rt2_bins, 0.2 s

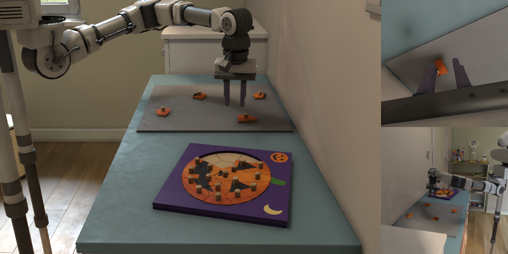R 741 -171 862, 4 7 -100, -89 46 0, 32. Base. Camera 342 -1174 1229, 24 89 -38, 96 -26 -1

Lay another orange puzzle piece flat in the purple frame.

0 152 157 128 130 127 95 182 128 128 128
